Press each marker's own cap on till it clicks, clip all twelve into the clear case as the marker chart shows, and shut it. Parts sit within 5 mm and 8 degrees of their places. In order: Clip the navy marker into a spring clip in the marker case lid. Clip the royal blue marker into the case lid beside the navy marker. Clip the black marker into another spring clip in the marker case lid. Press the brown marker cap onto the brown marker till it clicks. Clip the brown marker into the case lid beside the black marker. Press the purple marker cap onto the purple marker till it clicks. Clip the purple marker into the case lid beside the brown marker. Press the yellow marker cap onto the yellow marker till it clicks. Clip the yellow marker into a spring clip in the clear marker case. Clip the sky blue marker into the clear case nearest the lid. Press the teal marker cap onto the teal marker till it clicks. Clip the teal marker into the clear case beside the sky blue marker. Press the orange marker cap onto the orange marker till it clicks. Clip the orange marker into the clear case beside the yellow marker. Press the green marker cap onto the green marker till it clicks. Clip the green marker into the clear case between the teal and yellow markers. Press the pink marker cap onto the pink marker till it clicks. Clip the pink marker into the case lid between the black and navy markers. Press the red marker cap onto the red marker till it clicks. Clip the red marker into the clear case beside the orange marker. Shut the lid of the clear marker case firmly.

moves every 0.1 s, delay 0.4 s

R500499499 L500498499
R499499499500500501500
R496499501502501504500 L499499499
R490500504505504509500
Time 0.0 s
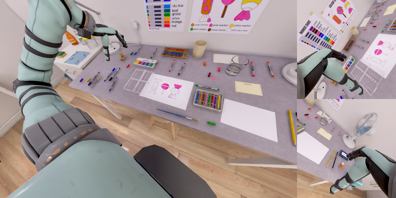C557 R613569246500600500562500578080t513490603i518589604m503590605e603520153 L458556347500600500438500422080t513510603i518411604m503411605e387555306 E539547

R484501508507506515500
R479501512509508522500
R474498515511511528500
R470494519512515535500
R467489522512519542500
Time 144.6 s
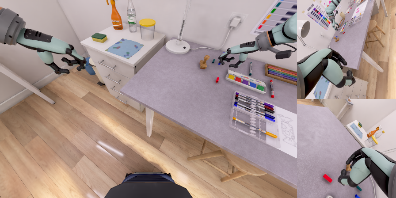C557 R589575345500600500416500554010t514524590i514555591m505536562e619529263 L445552309501600500406501465010t515477591i514444592m505464562e377524250 E500533

R500497498 B546472500
B539476500
B530482500
B519488500
hold
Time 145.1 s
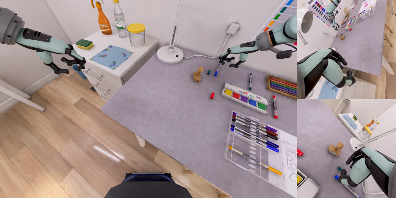C557 R588576344500600500416500554010t514524590i514555591m505536562e617528261 L445552308500600500406500465010t515477591i514444592m505464562e375523247 E500533

hold
hold
hold
hold
hold
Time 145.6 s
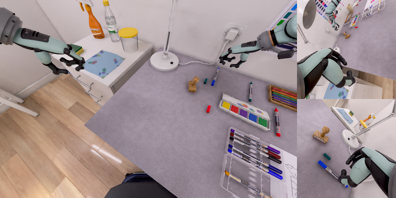C557 R588576343500600500416500554010t514524590i514555591m505536562e617527259 L444551307500600500406500465010t515477591i514444592m505464562e374523246 E500533

hold
hold
hold
hold
R497524501
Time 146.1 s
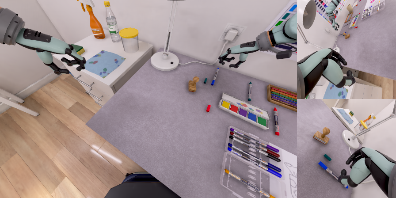C557 R589576344500600500416500554010t514524590i514555591m505536562e618528261 L445552308500600500406500465010t515477591i514444592m505464562e375523247 E500533

R495547502
R496547502
R498535500
R499522499
R500512498
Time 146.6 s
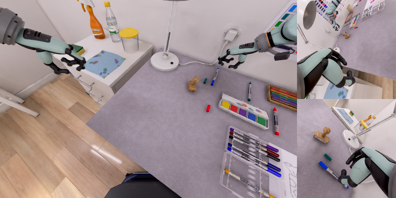C557 R588580345500600500416500554010t514524590i514555591m505536562e618530262 L445552308500600500406500465010t515477591i514444592m505464562e375523248 E500533

R500504499
hold
Ri500500501
hold
Rt500502500i500498501
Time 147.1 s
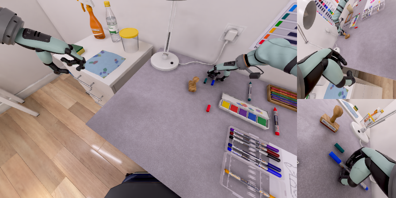C557 R587598345500600500416500554010t514524590i514555591m505536562e617538264 L445552308500600500406500465010t515477591i514444592m505464562e375523248 E500533

Rt500505501i500496501
hold
Rt500503500i500495500
Rt500502500i500495501
hold
Rt500496500i500496501
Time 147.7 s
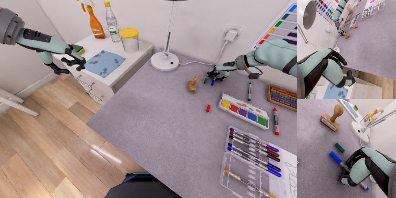C557 R587598346500600500416500554007t514525590i515553591m505536562e617538264 L445552308500600500406500465010t515477591i514444592m505464562e375523248 E500533

Rt500499499i500499499
Rt501502498i501498498m500500498
Rt501506497i501496497m500500497
Rt501505498
R500495498t501505498i501495498m500500497
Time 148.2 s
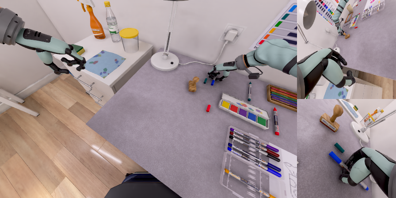C557 R587598346500600500416500554002t514526591i515547592m506536562e617538264 L445552308500600500406500465010t515477591i514444592m505464562e376523248 E500533

R500490498m500500497
R500482499
R497475498500499500500i500495498m500500497 L502499499
R482467492501497503500 L512501502501502496500
R467462485501495505500 L523504504501505493500
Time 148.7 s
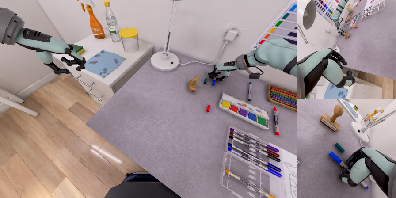C557 R587597345500600500416500554000t515528589i516546590m506536559e617538264 L445552308500600500406500465010t515477591i514444592m505464562e375523248 E500533

R462459482502493506500t500506499m500500498 L528506505502506492500
R460461481502493507500 L529506506502506491500
R456468479501493508500 L529506506502505491500
R452476478501492509500t501505498m500501499 L529506506502505492500
R449487477502491510500e497500504 L529506506502506491500
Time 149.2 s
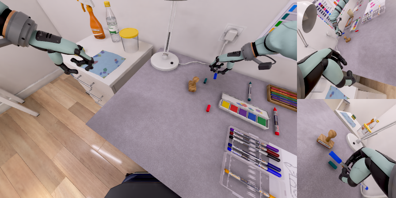C557 R577581341495600502413495550000t515528590i516546591m506536555e619532261 L452553309507600501405507470010t515477591i514444592m505464562e377525251 E500533

R447495476502490510500e496501506 L529506506502506491500
R446498476502490510500 L528506506502505491500
R446499476502491510500 L528506506502505491500
R446499476503491510500 L528505506502505492500e516515519
R446500475503491510500 L529505505502505492500e517516519
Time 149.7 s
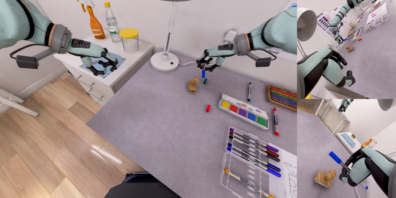C557 R551569330480598504409480536000t515528590i516546591m506537553e619529259 L469558314523597502405523481010t515477591i514444592m505464562e381532262 E500533

R446499475502491510500 L529506505502506491500e519520519
R446500476502491509500e481520524 L529507506501506491500
R446499477502491510500e479523524 L528506506502505491500
R450499478502491510500e477520523 L527505505502505492500
R469498485502494506500e484513515 L516502503501503495500
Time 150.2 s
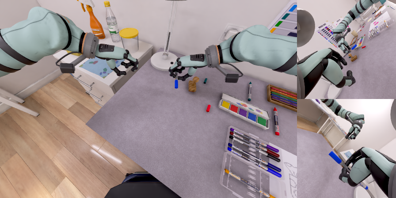C557 R522569317463593503409463518001t515528590i516546591m506537553e615531265 L485561317538592502408538492010t515477591i514444592m505464562e389539271 E500533

R489499493 L505500500
hold
hold
hold
hold
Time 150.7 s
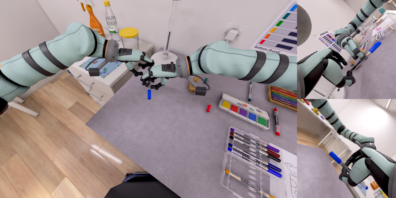C557 R499569307450587500413451505001t515528590i516546591m506537553e606539275 L498564320550587499413550500010t515477591i514444592m505464562e399549279 E500533

hold
L499499499
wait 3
L503503499499500500500
L505507498498499500500
L506508498498499500500
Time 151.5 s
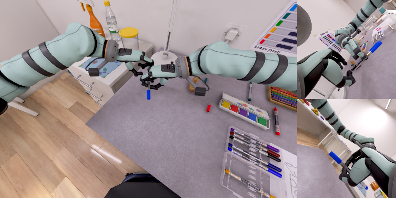C557 R498569307450587500413450505001t515528590i516546591m506537553e606539276 L498564320550587500413550500010t515477591i514444592m505464562e399549279 E500533

L505506498
L504505499
L503504499
L502502499
hold
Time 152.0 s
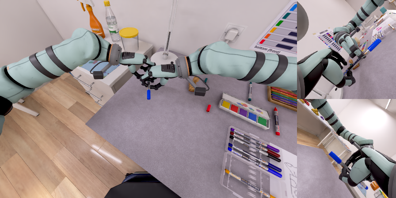C557 R498569307450587500413450505001t515528590i516546591m506537553e606539276 L500567320550586498414550498010t515477591i514444592m505464562e400551279 E500533

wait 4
L500498498
Rt500506497m500501499
hold
hold
Lt500496500i501505500
hold
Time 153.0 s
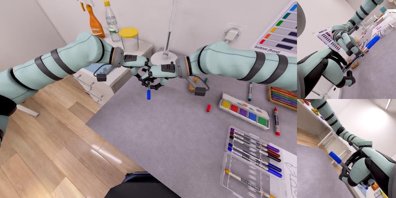C557 R498569307450587500413450505001t515528590i516546591m506537553e606539275 L501569320550586498413550498010t515477591i514444592m505464562e401552280 E500533

Li500505500
Lt500498500i500505500
Li500505500
Lt500498500i501505500
Lt500498500i501506500
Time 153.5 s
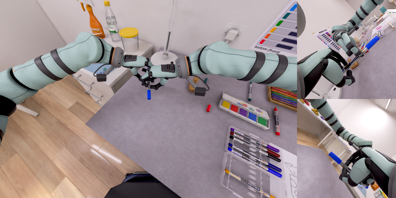C557 R498569307450587500413450505001t514529590i516546591m506538552e606539276 L501569320550586498413550498006t515474591i515447592m505464562e401552280 E500533

Lt500500499i500502499
Lt500498498i500503497m500500499
Lt501495497i501505496m500500497
Lt501494497
Lt501494498i501506498m500500497
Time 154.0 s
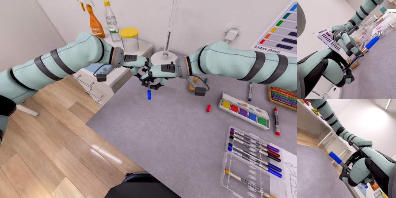C557 R498569307450587500413450505001t514529590i516546591m506538552e606539276 L501569320550586498414550498001t515472591i516453593m505464562e401552280 E500533

Lm500500497
Li501506497
Lt500494498m500500497
Rt500503499i500497499
Rt500499500i500499500
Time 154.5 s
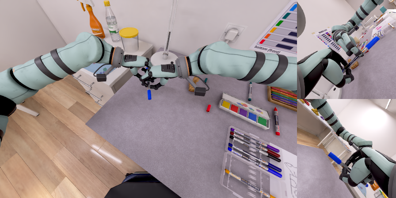C557 R498569307450587500413450505001t514529590i516546591m506538552e606539276 L501569320550586498413550498000t515471590i516454591m505464559e401552280 E500533

Ri500501500 Lm500500498
Rt500498500i500502500
Ri500502499
Rt500497500i500503500 Lm500499499
Rt500495501i499507500m500499504
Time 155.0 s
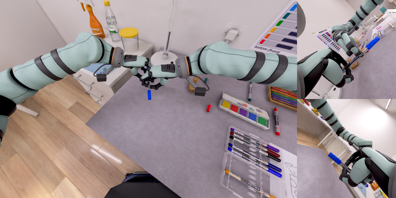C557 R498569307450587500413450505001t514528590i515547592m506538552e606539276 L501569320550586498413550498000t515471590i516454592m505464556e401552280 E500533

Rt500497500m500498506
Rm500498506
Rt501500500m500500506
R504493498i500501500 L498498499
R511483496 L494498499
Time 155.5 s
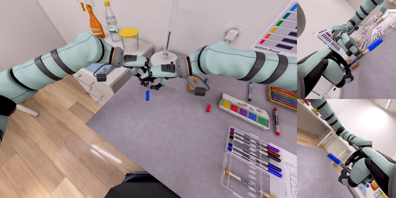C557 R498569307450587500413450505007t514525590i515551592m506538553e606539276 L501569320550586498413550498000t514471590i516454592m505463553e401552280 E500533

R517481487m500500502 L491498499
R523488474 L490499499
R523493475500500498500 L496501496498494503500
R518493490499500494500 L505505491495482506500
R513491501499500491500 L510507489494475507500
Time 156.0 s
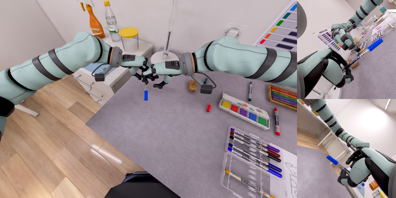C557 R502564306450587500413450505010t515523591i515556592m506537561e608538274 L499569320550586498414550498000t514471590i516454592m505463553e400552279 E500533

R510492504500500491500 L510507489494475507500e502450500
R510493505500500492500 L509506488494477507500e508456502
R511492505500499492500 L510506487494477507500e512481506
R511492505500499491500 L512507487493474507500
R511491505500500491500 L512507489493472507500
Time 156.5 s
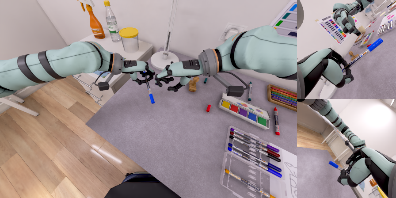C557 R512561300458591500409459505010t515523591i515556592m506537563e615532265 L500573317542591504414541470000t514471590i516454592m505463553e396543277 E500533

R512491505500500490500 L512507489494471507500
R512490505501500490500 L513507488494471508500
R512490505501500490500 L513507488493471508500
R512491505500500490500e494488502 L513508488493471508500t502494497m500500499e552481514
R512491505500500490500 L512509488492471509500e556477509
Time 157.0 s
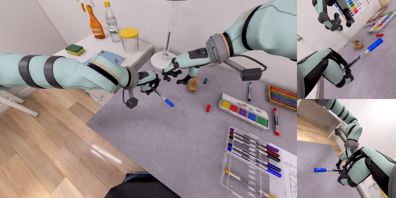C557 R519557304474597500404474505010t515523591i515556592m506537563e614526265 L506578311526596509434524429000t514471590i516454592m505463553e403533281 E500533

R512491505500500491500 L512508488492471509500
R512491505500500491500 L512508488493472508500
R507494503501500493500 L507505492496481505500
L502500497499492502500
hold
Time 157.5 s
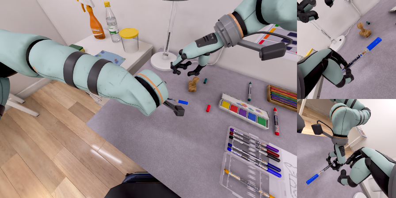C557 R527554307492600500400492504010t515523591i515556592m506537563e612520265 L512584305507600504479505402000t515471590i516455591m505463553e429525289 E500533

R499498499
hold
B494504500
B482511500
B470519500
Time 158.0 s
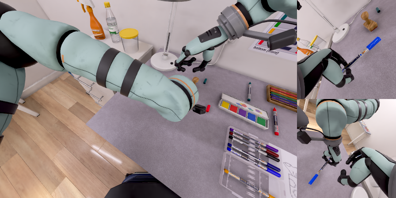C557 R529552309500600500400500504010t515523591i515556592m506537563e610518266 L515586302500600500502500400000t515471590i516455591m505463552e445518289 E500533

B463523500
B463523500
B470518500
L502502503 B484509500
B496502496
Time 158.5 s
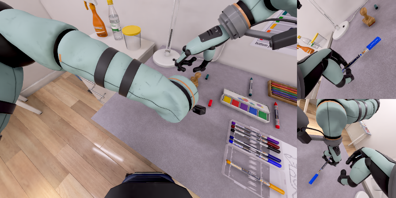C557 R529552308500600500400500504010t515523591i515556592m506537563e609517264 L514586301499600500502500400000t515471590i516455591m505463552e443517287 E500533

B500498486
B500496472
B499495459
B498494448
B497493439
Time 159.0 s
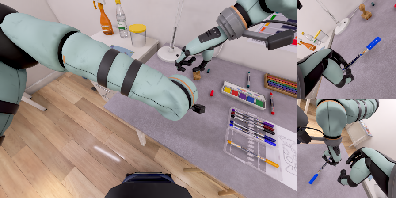C557 R530553310500600500400500504010t515523591i515556592m506537563e610518267 L515586303500600500502500400000t515471590i516455591m505463552e444519289 E500533

B497492432
B497492429
B497491428
B497492430
B498493435
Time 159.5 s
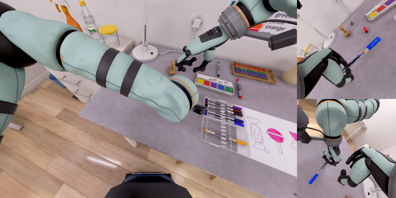C557 R530552309500600501400500504010t515523591i515556592m506537563e608518269 L515586302500600500502500400000t515471590i516455591m505463552e442518288 E500533

B498493443
B498494454
B498496466
B499498478
hold
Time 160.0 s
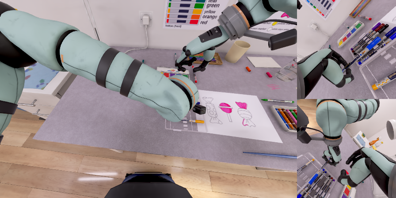C557 R530552309500600501400500504010t515523591i515556592m506537563e607518268 L514586302499600500502500400000t515471590i516455591m505463552e442518288 E500533

hold
hold
hold
hold
hold
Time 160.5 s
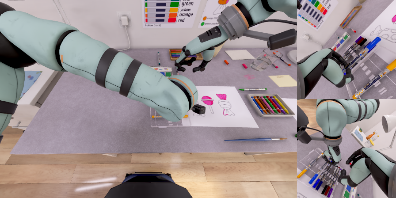C557 R529552309500600501400500504010t515523591i515556592m506537563e610518266 L514586302499600500502500400000t515471590i516455591m505463552e444518289 E500533

hold
L499501499
L498511499500500497500
L498521500500499495500
L498519500
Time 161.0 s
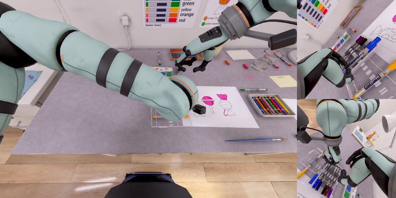C557 R530552309500600500400500504010t515523591i515556592m506537563e610518266 L515586302500600500502500400000t515471590i516455591m505463552e445518289 E500533

L499511499
hold
hold
L499499499
L499499499
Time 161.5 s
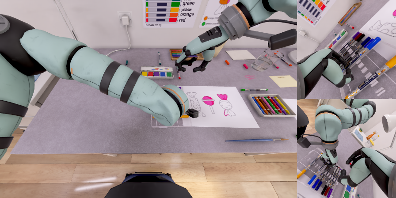C557 R530552309500600500400500504010t515523591i515556592m506537563e610518266 L514594302504600500503500400000t515471590i516455591m505463552e444524290 E500533

hold
hold
Lt501497499i501503499
Lt500501500i500501500
Li500499500
Lt500501500i500498500
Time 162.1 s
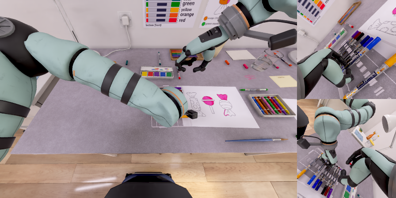C557 R530552309500600500400500504010t515523591i515556592m506537563e610518266 L514594302504600500503500400000t515471590i516455591m505463552e444525291 E500533

Lt500502499i500498499
Lt500503500i499497500
Lt500503500i499497500
Li499495500m500501503
L500497498t500499501m500501506
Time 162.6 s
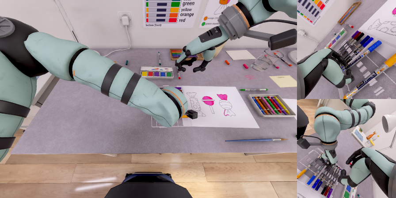C557 R530552309500600500400500504010t515523591i515556592m506537563e610518266 L514594302504600500503500400003t515473590i516453592m505463552e444525291 E500533

L503494497m500502506
L507494496m500500505
L510496494t500499500m500499504
L512498493m500499503
L513498492
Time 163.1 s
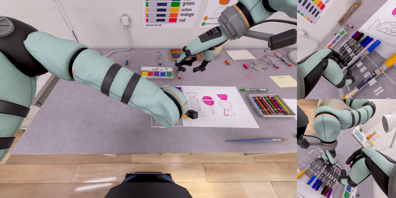C557 R530552309500600500400500504010t515523591i515556592m506537563e610518266 L515594302504600500503500400007t515475591i515447592m505464556e444524291 E500533

L509499494m500500502
L503502496m500500501
L500504498
L499505499
L499504499
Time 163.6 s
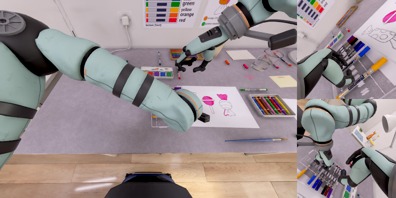C557 R530552309500600500400500504010t515523591i515556592m506537563e610518266 L521593299504600500503500400006t515474591i515447592m505464561e451523290 E500533

hold
hold
hold
hold
Li500500501
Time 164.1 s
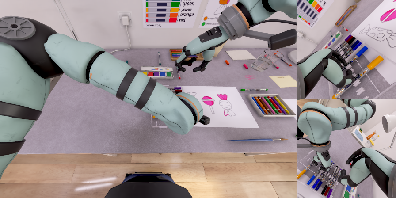C557 R530552309500600500400500504010t515523591i515556592m506537563e610518266 L522595299504600500503500400006t515474591i515447591m505464562e452525290 E500533

L499496499t499500500
L499490499
L500484499
L499481499
R507502505500502500500 L499484499
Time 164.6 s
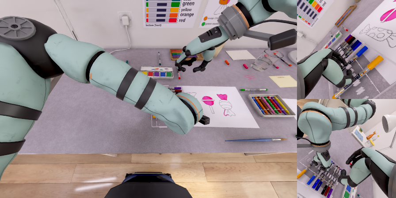C557 R530552309500600500400500504010t515523591i515556592m506537563e610518266 L521595299504600500503500400006t515474591i515447591m505464562e452525290 E500533

R523509518500507500500 L499491499
R535515528500510500500 Lt501500500
R539517531500511500500
R538516530500511499500
R538515530501511499500
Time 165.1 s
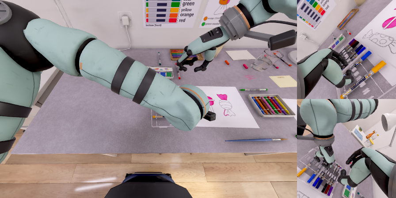C557 R533553311500600500400500507010t515523591i515556592m506537563e611518266 L522588299504600500503500400006t514474591i515447592m505464562e451520289 E500533

R538515531501511500500
R538516531500511500500e499508504
R538517531500511499500
R538516530501512499500
R538516530501512499500
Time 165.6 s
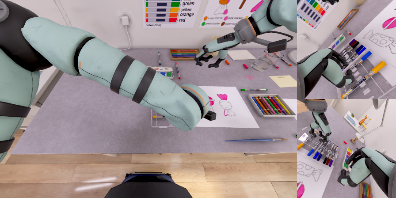C557 R554563328500600500404500527010t515523591i515556592m506537563e615524262 L521588299504600500503500400006t515474591i515447592m505464562e451519289 E500533

R538515531501511499500
R530512525501509499500
R514506511
hold
hold
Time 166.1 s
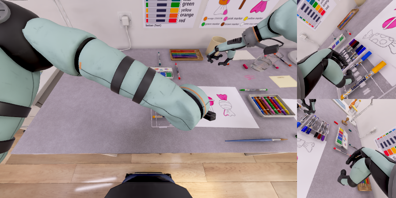C557 R576573346500600499412500547010t515523591i515556592m506537563e614529265 L521588299504600500503500400006t515474591i515447592m505464562e451520289 E500533

hold
R499498499
hold
hold
L499499499
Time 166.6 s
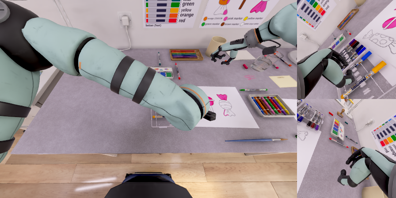C557 R582576351500600500415500552010t515523591i515556592m506537563e612532268 L521588299504600500503500400006t515474591i515447592m505464562e451520289 E500533

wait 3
B500501506
B501502518
B501504532
B501506544
B502507555
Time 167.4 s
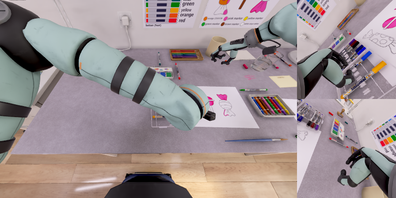C557 R582576351500600500415500552010t515523591i515556592m506537563e612532268 L521588299504600500503500400006t515474591i515447592m505464562e451520289 E500533

B502508563
B502508569
B502509572
B502509572
B502509570
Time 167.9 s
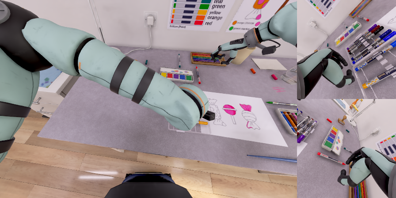C557 R582576351500600500415500552010t515523591i515556592m506537563e615532265 L521588299504600500503500400006t515474591i515447592m505464562e454520290 E500533

B501508564
B501507557
B501506547
B501504534
B501503521
